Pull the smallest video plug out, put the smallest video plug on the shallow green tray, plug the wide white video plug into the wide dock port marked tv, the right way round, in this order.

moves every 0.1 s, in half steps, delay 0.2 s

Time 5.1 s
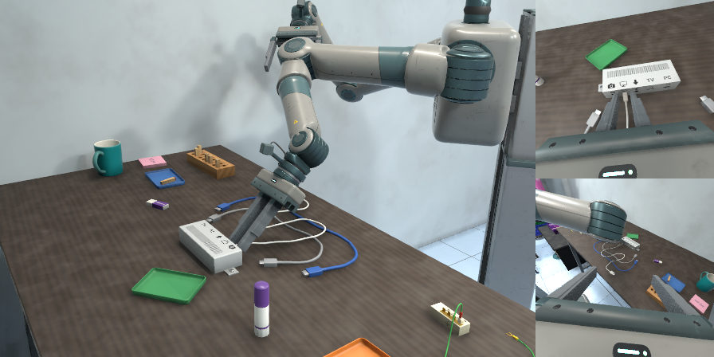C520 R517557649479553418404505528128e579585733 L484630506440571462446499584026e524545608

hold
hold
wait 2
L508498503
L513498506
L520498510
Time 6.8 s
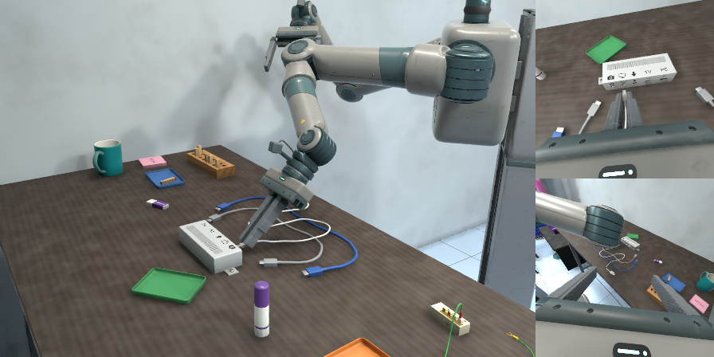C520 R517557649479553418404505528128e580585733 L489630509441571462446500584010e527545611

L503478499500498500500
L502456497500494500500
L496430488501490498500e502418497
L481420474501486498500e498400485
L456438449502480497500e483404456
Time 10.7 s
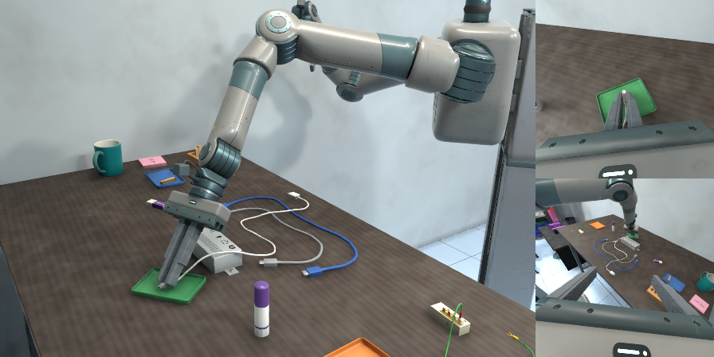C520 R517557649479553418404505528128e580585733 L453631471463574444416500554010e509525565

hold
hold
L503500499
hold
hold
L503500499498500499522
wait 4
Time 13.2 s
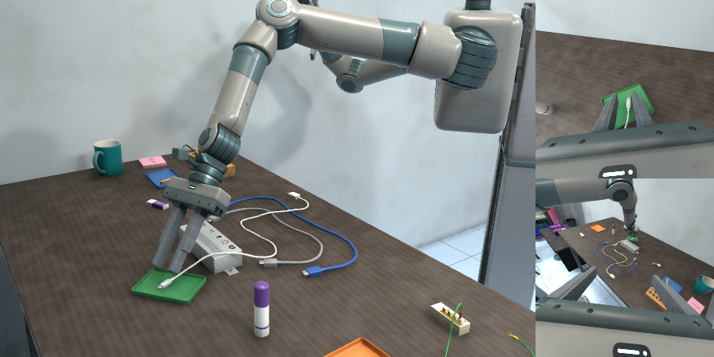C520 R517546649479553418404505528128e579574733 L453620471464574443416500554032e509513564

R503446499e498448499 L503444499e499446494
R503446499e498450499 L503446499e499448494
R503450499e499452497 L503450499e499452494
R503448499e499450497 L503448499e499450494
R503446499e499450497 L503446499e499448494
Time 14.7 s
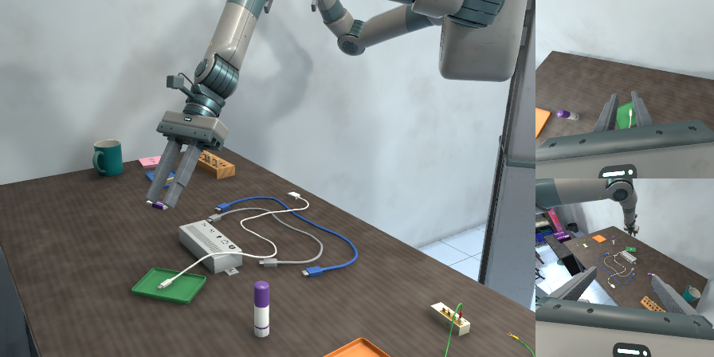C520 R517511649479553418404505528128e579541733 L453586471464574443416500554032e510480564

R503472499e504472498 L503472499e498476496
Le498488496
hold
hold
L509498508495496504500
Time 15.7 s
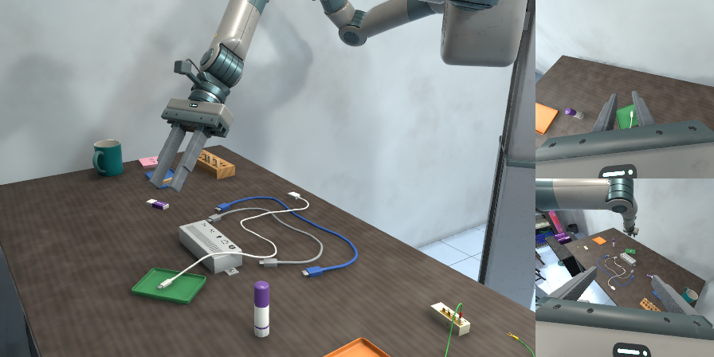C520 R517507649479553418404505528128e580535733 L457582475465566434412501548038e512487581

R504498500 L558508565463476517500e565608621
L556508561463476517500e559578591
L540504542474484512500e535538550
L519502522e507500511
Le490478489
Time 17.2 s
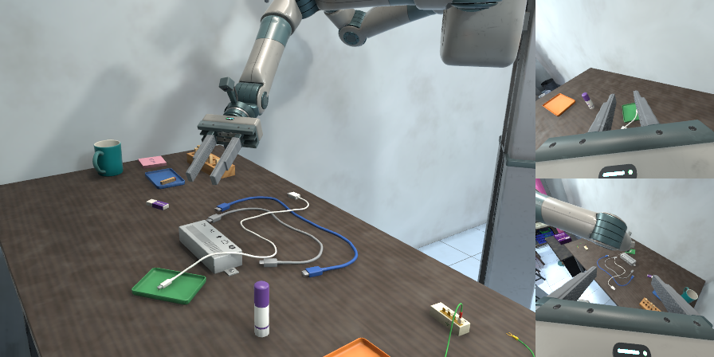C520 R517507649479553418404505528128e580535733 L470585494465540415408501539042e526505610

L515504514504518498504
L516508520505524496500
L518510532506534494500
L521514546507542493500
L523516554510546492505
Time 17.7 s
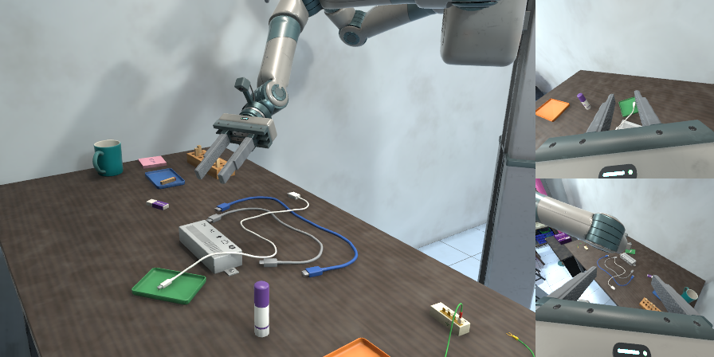C520 R517507649479553418404505528128e580535733 L474587499452542423416503554046e525499609

Re498500499 L527520559510548492500e478470467
L532522562510548492500
L537522566510546492500
L541524570510546492504
L544524573509546494500
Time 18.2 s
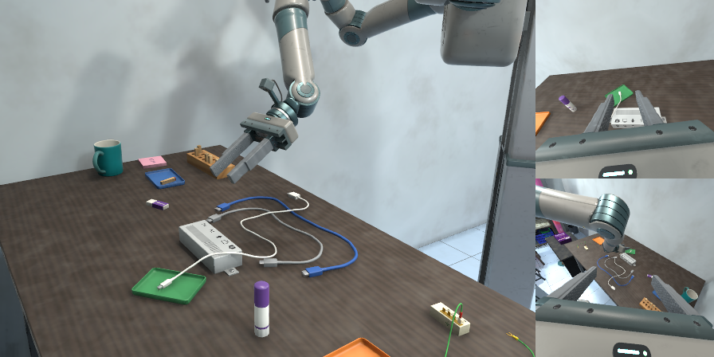C520 R517507649479553418404505528128e580535733 L479591512432549446439503579051e521493603

L546524574509548494500
L546524574507548493500
L547524572503548492504
L548524570500548493500e513558513
L548524570500548493500e515558514
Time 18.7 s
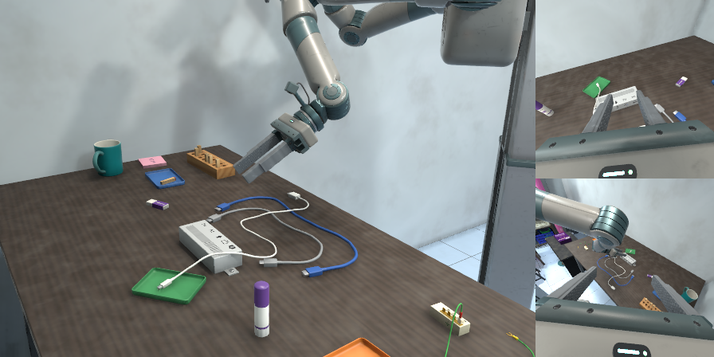C520 R517507649479553418404505528128e580535733 L489596528421556475470500595059e522502605

L548524570499546494500e518558513
L550526571499546494504
L552526575499548494500
L554526576499548494500
L556526576500548493500
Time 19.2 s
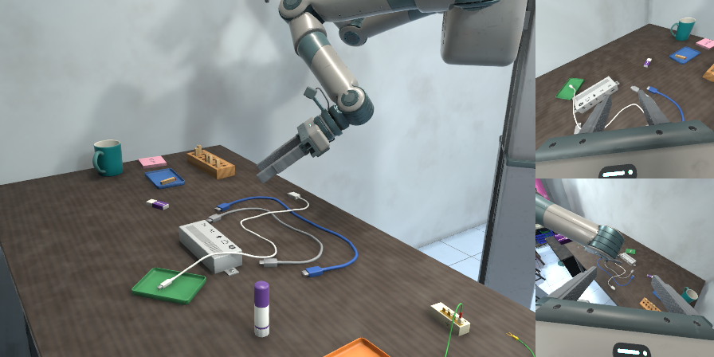C520 R517507649479553418404505528128e580535733 L499602544420560502505502600063e527515608

L558528577500546493503
L558528577500546493500e524538515
L560530578499548494500e514526509
L559528575499548494500e514522509
L557526571499548494504e512516507
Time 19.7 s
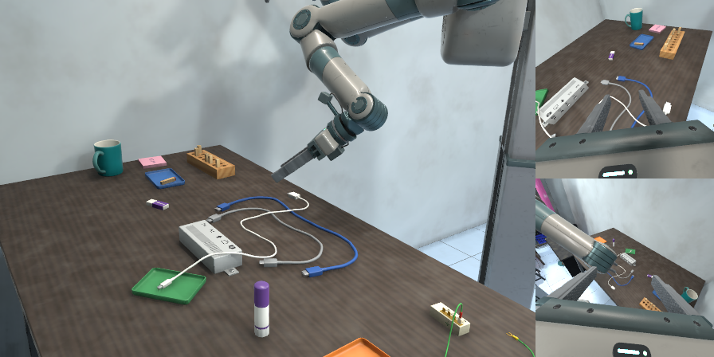C520 R517507649479553418404505528128e580535733 L512609563430565531542503591066e533526612

L551524562498548492500e501504498
L542520550498546492500e483490482
L534528547500540493500e473480476
L531546555500532496500e473478479
L521558556500524496500e489490491
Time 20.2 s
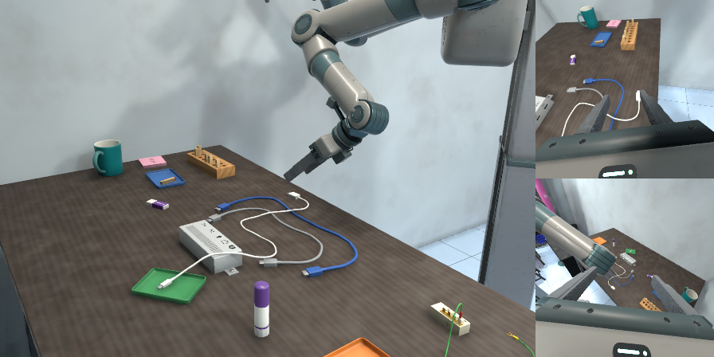C520 R517507649479553418404505528128e580535733 L521614575445568549567501574070e533527611

L508556543499516497500e502502501
L501540524499510497500
L499522509
hold
hold
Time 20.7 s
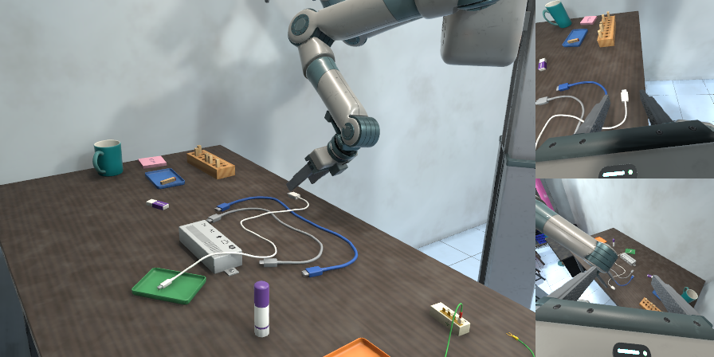C520 R517507649479553418404505528128e580535733 L523624583453569555576500565070e532527610

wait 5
L500498496
hold
L500498496
hold
hold
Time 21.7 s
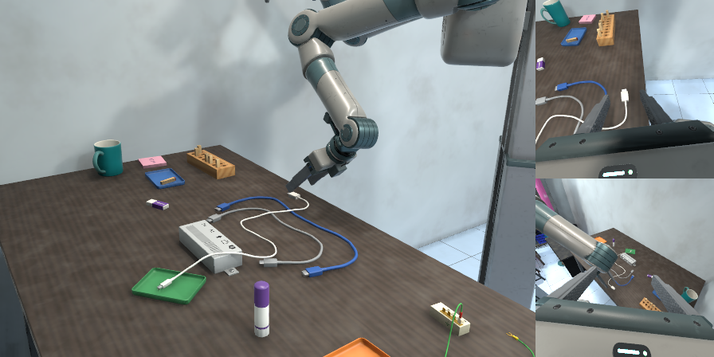C520 R517507649479553418404505528128e580535733 L523624583453569555576500565070e532527610

L496512502500500500481
L491528506500502500470
L489536510
L490534508502500501494
L493528507
L494522506
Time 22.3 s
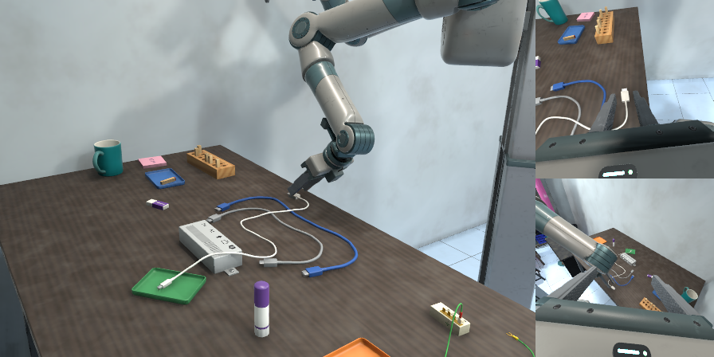C520 R517507649479553418404505528128e580535733 L521630585454569555577500564034e532530609

L498514503
hold
hold
L501500498498500499466
hold
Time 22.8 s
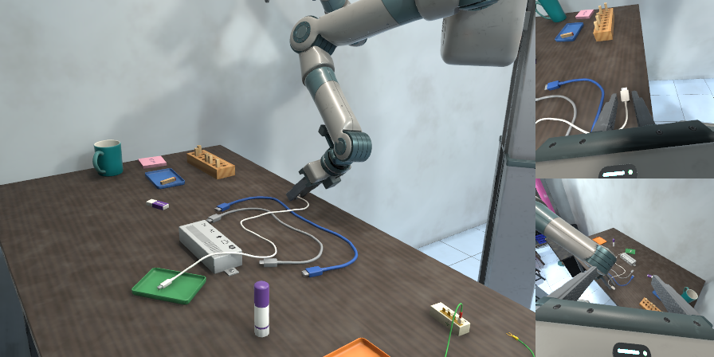C520 R517507649479553418404505528128e580535733 L520633585453569555576500565034e533531609

hold
hold
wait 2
L499480494500496500500
L492458486500492500500
L481440467502480501500
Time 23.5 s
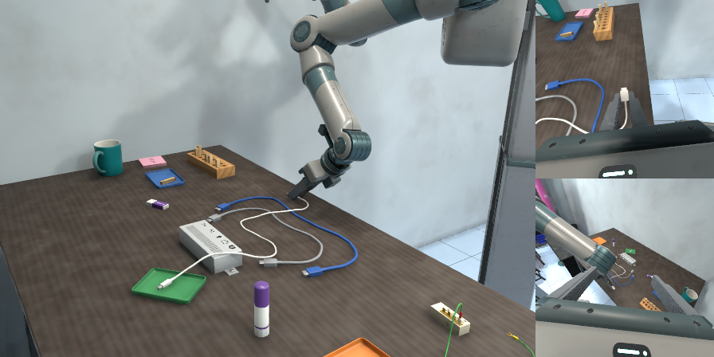C520 R517507649479553418404505528128e580535733 L520633585453569555576500565019e533530609

L471436449502472501500
L461456426502462501500e471472475
L457478414500458500500e477486473
L453494409500454500500e483498475
L457498411500452500500e487498480
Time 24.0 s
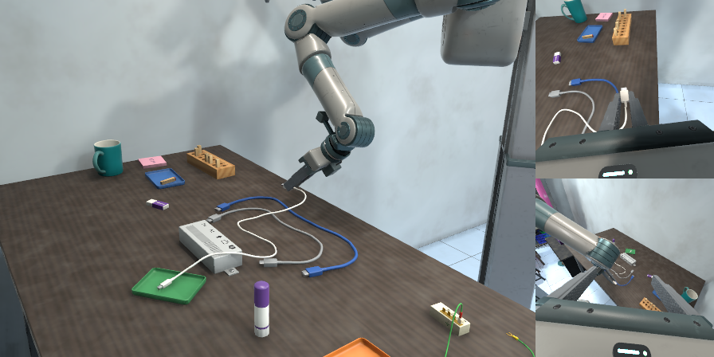C520 R517507649479553418404505528128e580535733 L514622574443569544560500580019e528523606

L461500416500452500500e490496486
L465500421499452502500e495494497
L466500427499452502500e500492504
L468500430499452502500e503488514
L469500436500452500500e507486519
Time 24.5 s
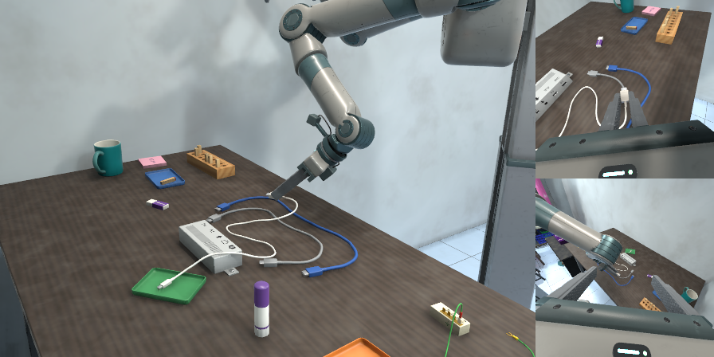C520 R517507649479553418404505528128e580535733 L505622558432569524532499595019e526523603

L473500438500452500500e506482520
L477500443498452499500e510480525
L479500444498452499500e510478525
L480500449500452500500e511476528
L480500449499452502500e508476524
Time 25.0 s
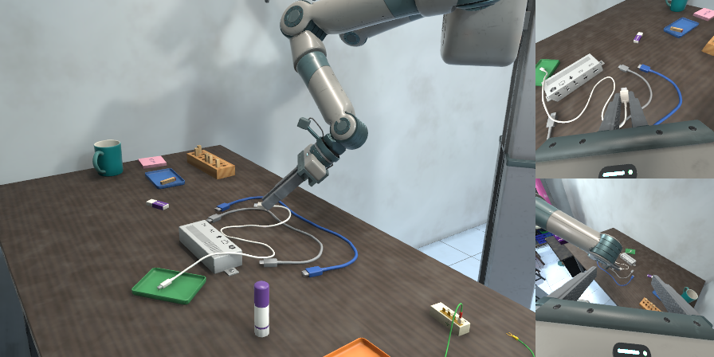C520 R517507649479553418404505528128e580535733 L498623543428570496494500600019e527520606

L479504451499450502500e507478519
L473510450498452499500e501476510
L461520445498454499500
L450528440500458500500
L451528446500468500500
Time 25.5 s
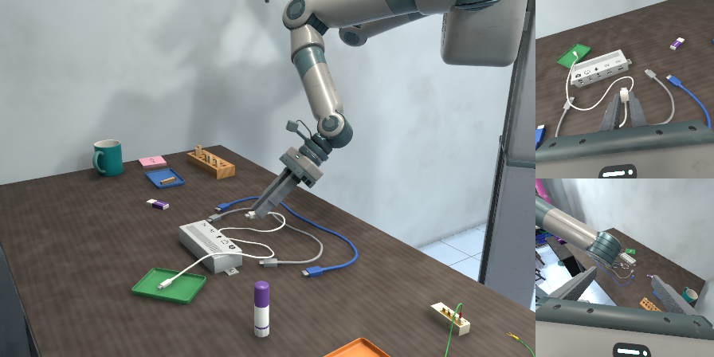C520 R517507649479553418404505528128e580535733 L493624534433569473462500593019e528516609

L455522455500478500500
L460512466
L466504472
L478500482
hold
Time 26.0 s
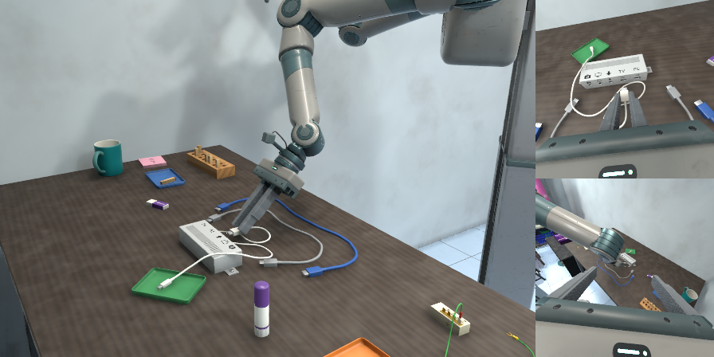C520 R517507649479553418404505528128e580535733 L483629524440569460445500584019e523516602

hold
hold
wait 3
L498500499
L494500499501500498500
L489500495
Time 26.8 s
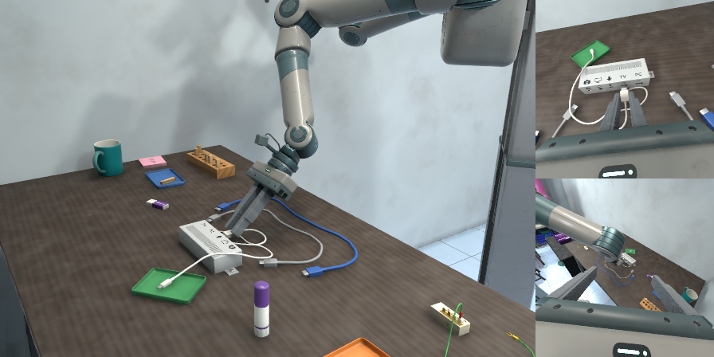C520 R517507649479553418404505528128e580535733 L481629522440569460445500584019e523516601

L486500491
L486500491
L488498490
L491498492
L491498492
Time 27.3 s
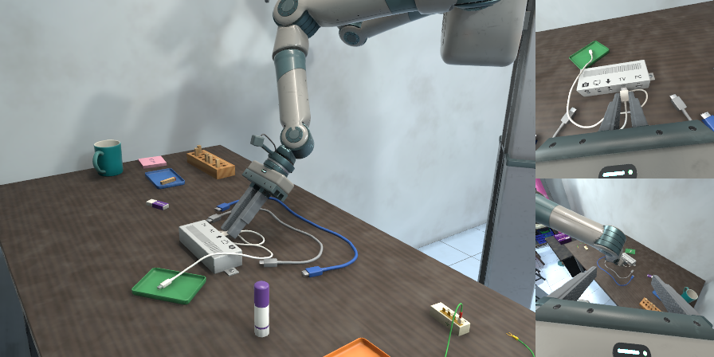C520 R517507649479553418404505528128e580535733 L479630521440570461445500584019e521515599

hold
hold
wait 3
L488498490
L482498487
L479498484
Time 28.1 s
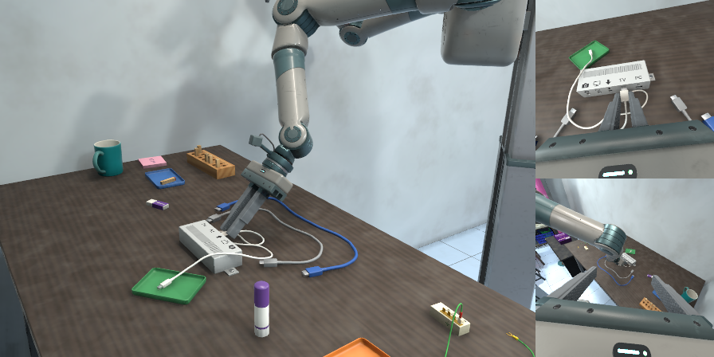C520 R517507649479553418404505528128e580535733 L478630521441570461445500584019e521515599

L476498482
L472498480
L474498481e500512496
L476498482
hold
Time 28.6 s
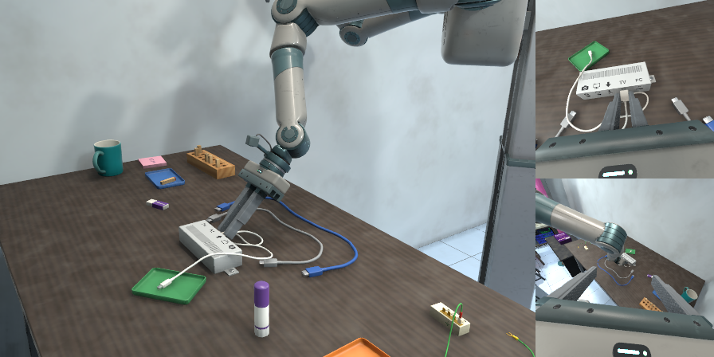C520 R518507650479552418404505528128e580535733 L477630520442572461445501584019e520514597

hold
hold
L484498488
L493496493
L499498497
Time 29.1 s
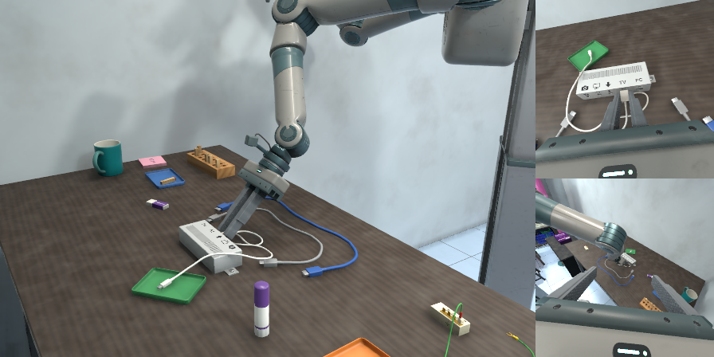C520 R518507650479552418404505528128e580535733 L477630520442572462445501584019e520514597

L504498500
L506498501
hold
R504496498 L504498500
R506498499 L506498501
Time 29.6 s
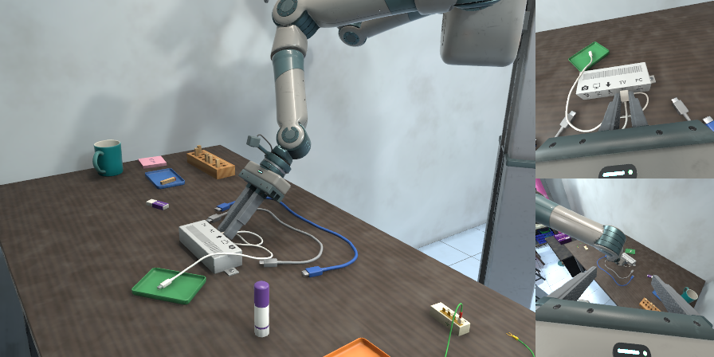C520 R517507649479553418404505528128e580535733 L477630520440570461445500584019e522516599

hold
hold
R501498498 L503498499500500500517
L503496499500500500522
L506482501
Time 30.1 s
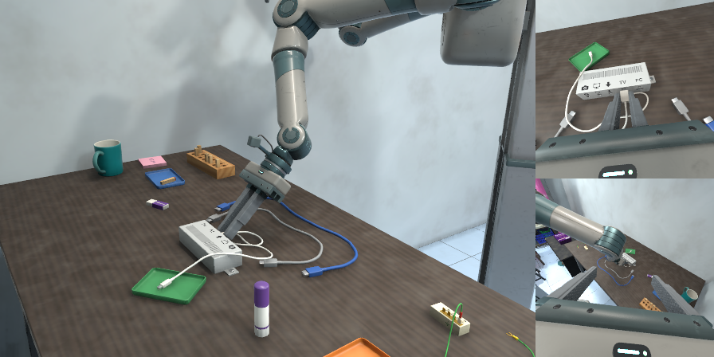C520 R517507649479553418404505528128e580535733 L477630520440570461445500584019e522516600

R503498499 L511462505500500500510
L521436511
L527414517500500500507
L534404521
L535404520
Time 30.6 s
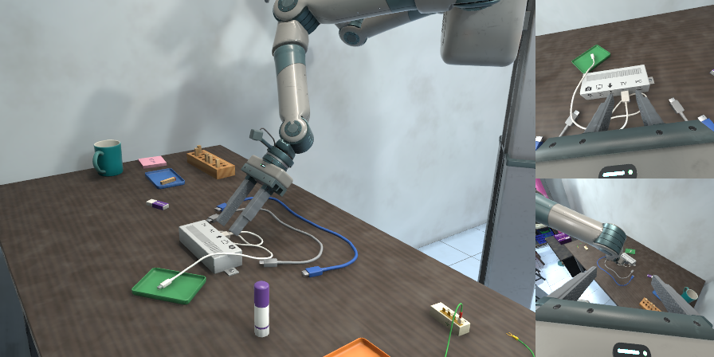C520 R517507649479553418404505528128e580535733 L480620522440570461445500584058e522508603

L530422516
L521444511
L513468506
L504486500502498501503
hold
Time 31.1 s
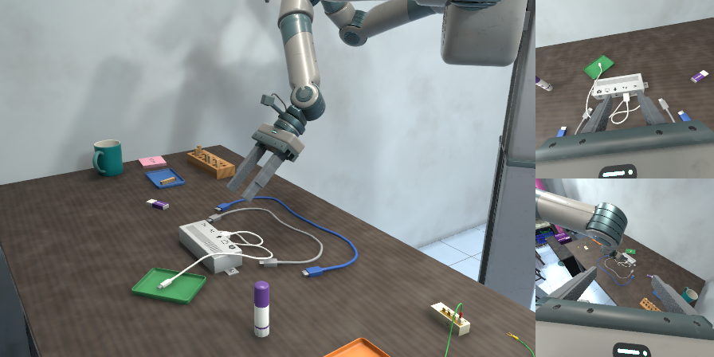C520 R517507649479553418404505528128e580535733 L485605526440570461445500584058e525495609

hold
L501498498500500500500
hold
hold
hold
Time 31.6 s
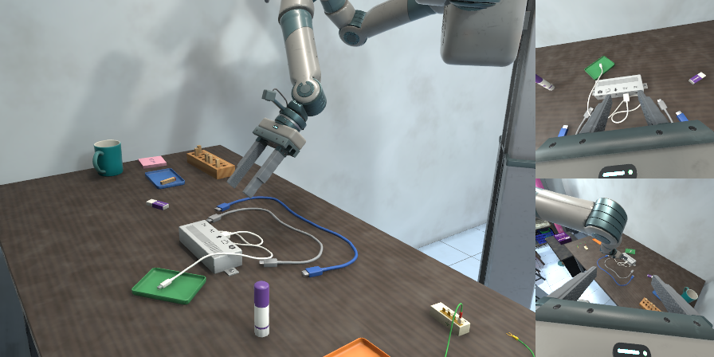C520 R517507649479553418404505528128e580535733 L485605526440570461445500583061e525494608

R502498497
hold
hold
hold
hold
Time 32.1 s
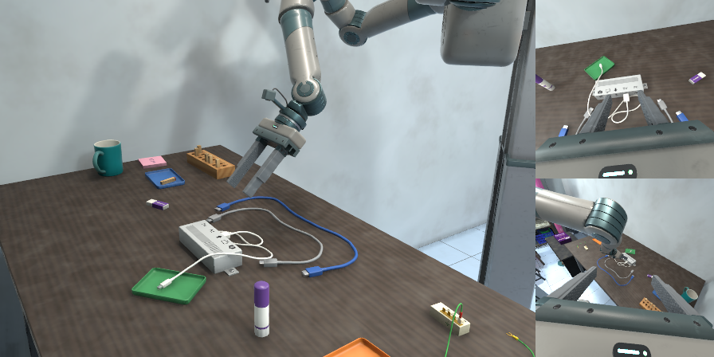C520 R517507649479553418404505528128e580535733 L485604526440570460445500583061e525494608

done
